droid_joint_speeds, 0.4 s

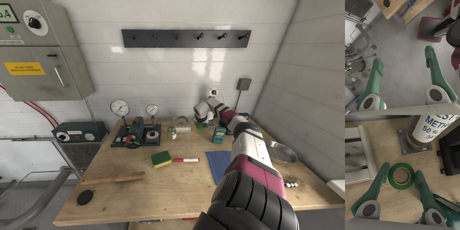R joints 12 80 63 -129 73 50, 395 -675 972, 19 -53 -83, -94 -34 1, 59. L joints 42 121 98 -40 105 -41, 259 300 1309, 24 -27 -93, -91 -41 -11, 100. Torso joints 758. Head -48 31. Camera 110 -67 1430, 57 -64 -51, -74 -67 0

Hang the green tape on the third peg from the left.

[0.03, 0.06, 0.01, 0.05, 0.05, -0.02, 0.54, 0.01, -0.01, 0.00, 0.00, 0.01, 0.01, 0.00, 0.000, 0.00, 0.00]
